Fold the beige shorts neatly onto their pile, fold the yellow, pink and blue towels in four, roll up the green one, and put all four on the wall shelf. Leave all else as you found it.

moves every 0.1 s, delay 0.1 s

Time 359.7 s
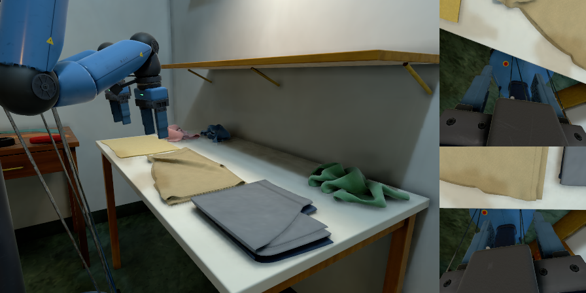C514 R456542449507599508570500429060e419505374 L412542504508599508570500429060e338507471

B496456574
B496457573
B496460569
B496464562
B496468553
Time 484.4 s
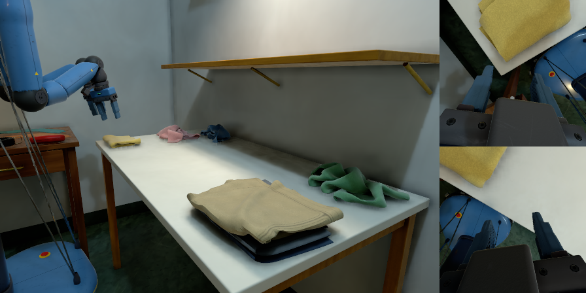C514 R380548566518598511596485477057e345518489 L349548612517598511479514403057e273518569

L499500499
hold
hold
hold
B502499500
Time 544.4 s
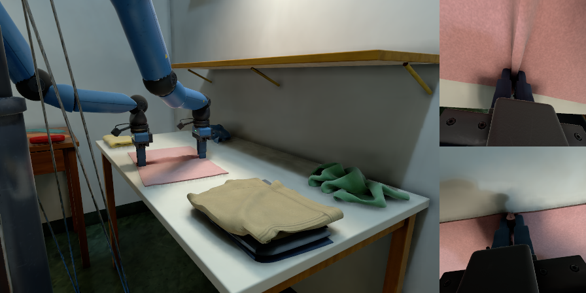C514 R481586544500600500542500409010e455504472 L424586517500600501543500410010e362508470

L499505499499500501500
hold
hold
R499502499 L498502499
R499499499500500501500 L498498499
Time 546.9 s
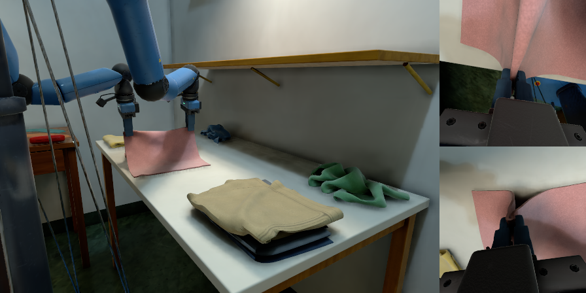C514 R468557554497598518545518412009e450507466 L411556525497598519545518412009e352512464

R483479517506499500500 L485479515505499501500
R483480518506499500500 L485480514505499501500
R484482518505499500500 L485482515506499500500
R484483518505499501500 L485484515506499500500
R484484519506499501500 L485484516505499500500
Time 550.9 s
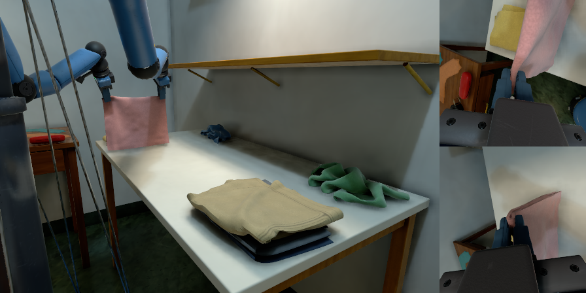C514 R430528604490582556550553432009e439492492 L376528570490582556550553431009e347511473

hold
hold
hold
hold
hold
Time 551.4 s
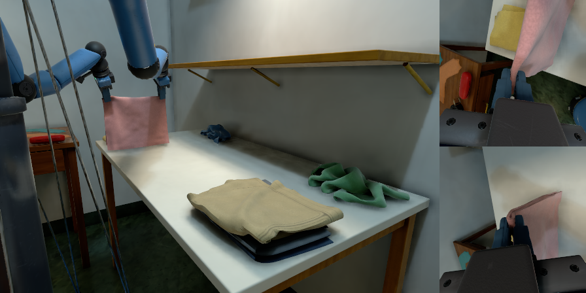C514 R430528604490582556550553432009e439492492 L376528570490582556550553431009e347511473

hold
hold
hold
hold
hold
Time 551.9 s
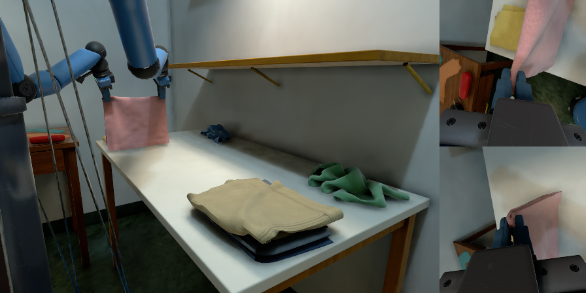C514 R430528604490582556550553432009e439492492 L376528570490582556550553431009e347511473

hold
R501501498 L501500497501500501500
R503501496500500501500 L503501495
R504501494 L505501494
R505502493500499501500 L505501494500499501500
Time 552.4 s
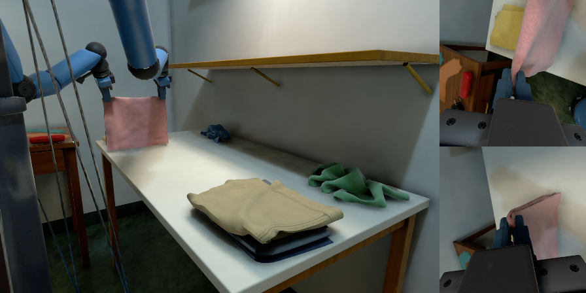C514 R430528603489582556550553432009e439493491 L377528569489582556550554432008e347511472

R505503493500499502500 L505502494500499502500
R505503493 L506503493
R506504493501500501500 L506504492501499501500
R507504492501499501500 L506504492501499502500
R508505490501499502500 L508505491
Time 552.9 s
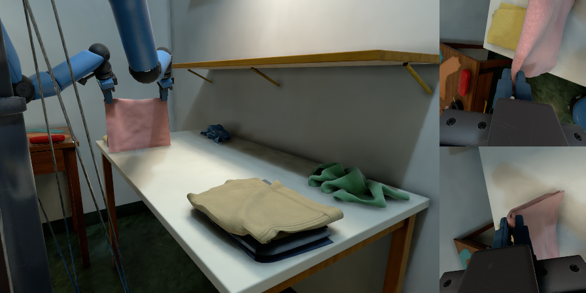C514 R433530599487581556549555432009e441496487 L380530565486581557550555433008e347511470

R508506489501499503500 L509506490500500502500
R509507489501499503500 L510507488500499503500
R511508489501499504500 L511508488500499503500
R512510487501499504500 L512510487499499503500
R513511486500499503500 L512511486499499503500
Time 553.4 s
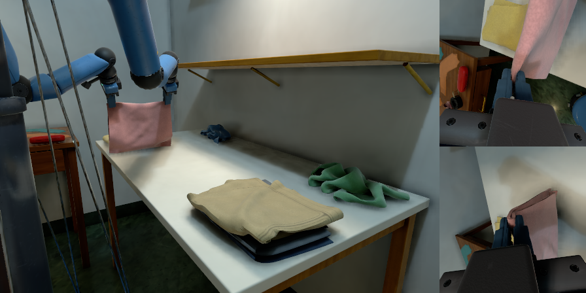C514 R438533594481579558547559435009e444500481 L385533560482580557548558434008e348512467

R513512486501499503500 L513512485500499503500
R514513485501499504500 L514513485500499503500
R514513485501499504500 L514514485499499503500
R515514485501499504500 L514514486499499503500
R514515485501499504500 L514514486499499503500
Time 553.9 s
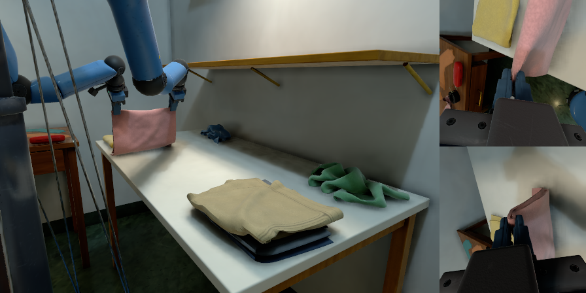C514 R445540586474577559544563436009e448504473 L392540552476579556546560434008e350512465

R513515486501499504500 L514514486499499503500
R513515487501499503500 L513515487
R513515488501499503500 L512515488499500501500
R512515488 L512515488498500500500
R511515488501499502500 L512515488497500500500
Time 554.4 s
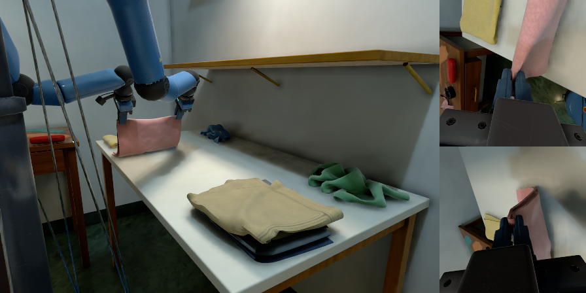C514 R453549578468574560541567439009e450507466 L399549545471579554544561434008e353511464

R511516488501499502500 L511516488
R511516489501500502500 L511516489498500500500
R511516490501500502500 L511516490498499500500
R511516489501500502500 L511516490498499500500
R511516490501499502500 L510516490498500500500
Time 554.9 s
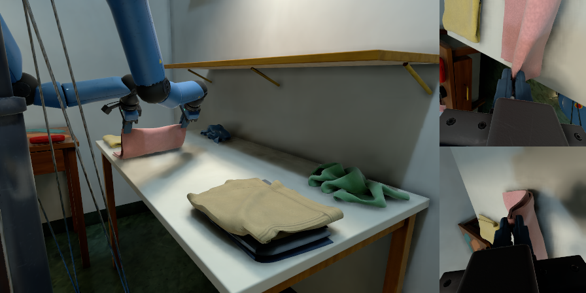C514 R459558572465571561539570440009e452509462 L406558538470581551544559432008e356511464

R509516490501499502500 L509516490498500500500
R508515491501500502500 L509516490498500500500
R509515491 L509515491498500500500
R509514491501500501500 L508514492498500499500
R508514491501499501500 L507514492
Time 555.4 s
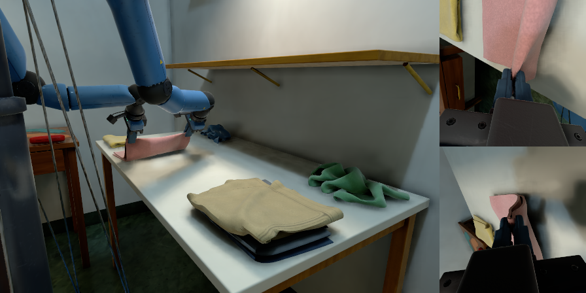C514 R464566567462569562537573442009e454509460 L410566534470582548544557431008e360510465

R507514492501499501500 L507514492
R506513493 L507514493500500500500
R506513494501501501500 L507513493
R506512494 L506512493
R506511494501500500500 L505512494
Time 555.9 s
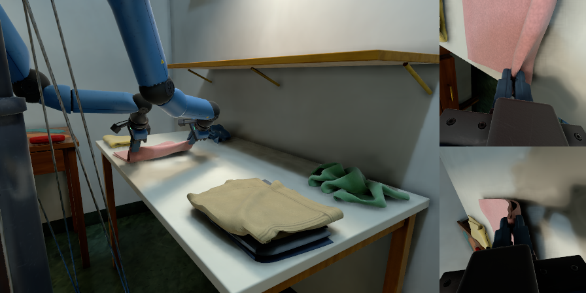C514 R468574563460567563535575444009e455509459 L415574529470583548544556430008e363508465

R505511494 L504511494
R504510494501500500500 L505510495
R504510495501500501500 L504510495
R504509495 L503509495
R503508496 L503508496
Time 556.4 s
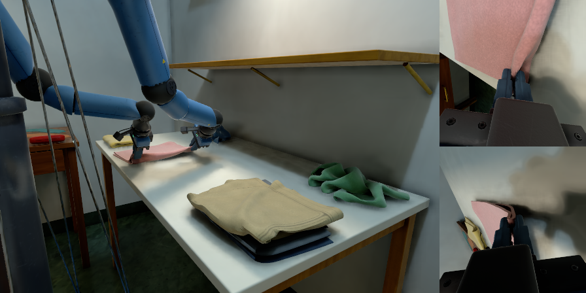C514 R471580559459565564534576445009e457509459 L417580526470583548544556430008e366507465

R502505498 L502505498
hold
hold
hold
R500498500500500500507 L500500499498500499500
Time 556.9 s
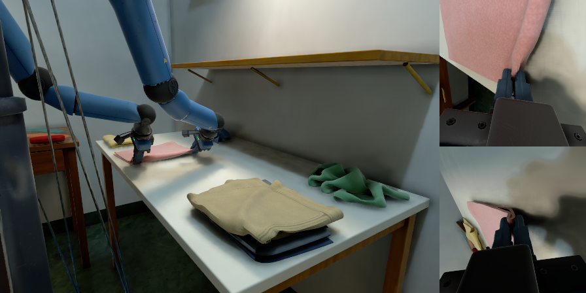C514 R472582558459565564534576445009e458508460 L418583525470583548544556430008e367507465

R500496500501500500510 L501500499497500498506
R500496500500500500505 L500501499496500498500
R500497500500500500512 L500501499496500498513
R499497500 L500500499496500498500
R499497499500500500508 L501500499496500497506
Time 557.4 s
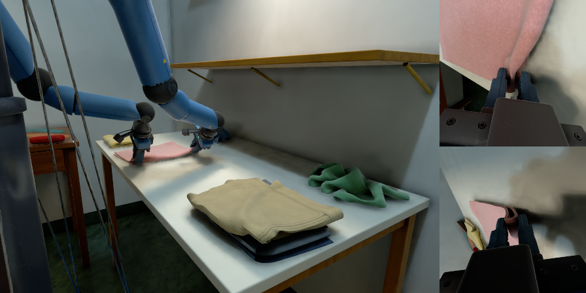C514 R472581559459564565534576445019e458509459 L418583524472586543546551427021e366507466

L501500498496500497500
R500499500500500500516 L501500497497500498503
L501501498497500498500
L501502498496500497500
L502502497495500497500
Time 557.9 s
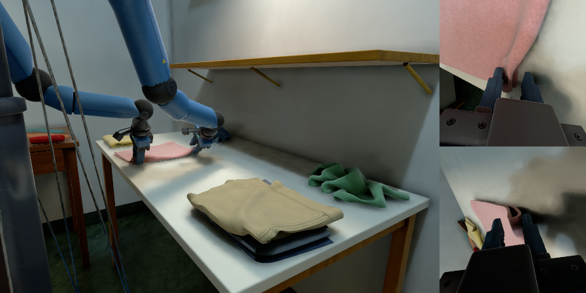C514 R472580558459564565534576445030e457509459 L419583523477590537548543424030e365508466

R500499499 L502502496495500497500
R502497497 L504501495496500497500
R504496494500500500503 L504502493496500497500
R505495492 L505502491495500497500
R506493491500500500504 L506501490495500497500
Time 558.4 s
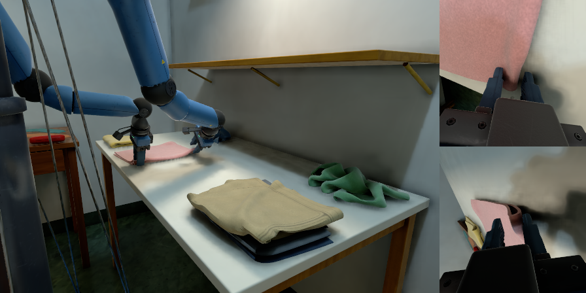C514 R473579557459564565534576445030e457509457 L421584520482594529550534420030e364508466

R506491490 L507500490495500497500
R506491491 L506501490495500497500
R504491493500499500500 L505500492496500497500
R502491495500498499504 L504499493496500497503
R500491497499495495500 L504494495497500497500
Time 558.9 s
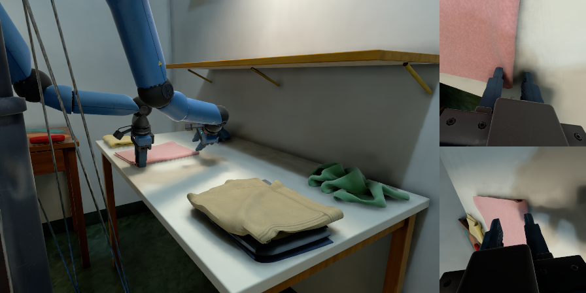C514 R475574552459565564535576446038e456511453 L424585515487597520552524418030e363508466

R498492497498491491503 L502488497498500498500
R497493497497489490500 L501482497498500498500
R495492496497489490500 L501478498498500497504
R494491494498489489500 L501477499
R492492493498489489505 L500479499499501498503
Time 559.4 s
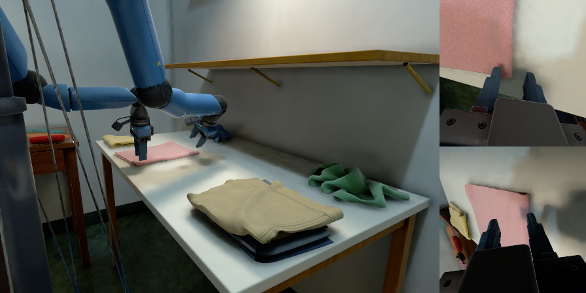C514 R474570550460574554556566451041e455511453 L425576514492598516553518417036e361509465

R491492492497489490500 L498482499500502498500
R490491491497488490500 L495483500500502499503
R488491490497488490500 L492484501500503500500
R487491490498489490505 L489485501500503500504
R486490489498489490500 L485485501500503499500
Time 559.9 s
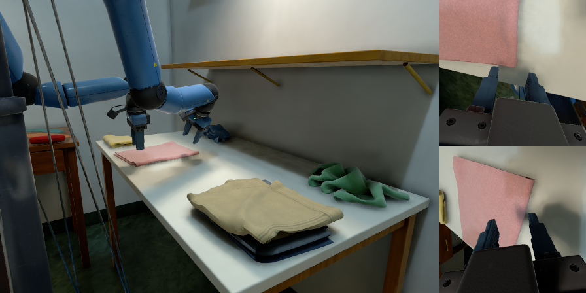C514 R468565545466584542578551462051e451512451 L423566514495599516550516415046e357510463

R485490488497489490500 L482485502500503499503
R484489488497489490500 L479486502500503499500
R482489487498489490505 L476486503500503500503
R481489486498489490500 L473486504500503500500
R480489485497489490500 L471486504500503499504
